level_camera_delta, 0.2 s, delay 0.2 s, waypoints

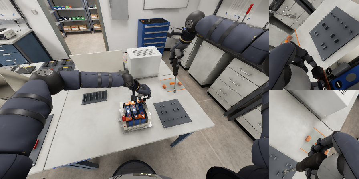R 249 326 501, 16 92 -37, -19 40 90, 23, tips 15 27 124, 24 64 125, 6 65 125, -10 43 56, -22 42 51. L 65 529 393, 0 100 9, -98 2 -19, 18, tips 15 -24 124, 15 -70 125, 6 -43 74, -10 -40 66, -21 -39 60. Base. Camera 676, 0 74 67, 100 0 0

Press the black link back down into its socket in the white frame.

R499500499500501500485t501523493i499491497m499489495r500500500l501499501 L500500499500500500493t500496500i500503500m500499500r501500500l500501500 B500500500
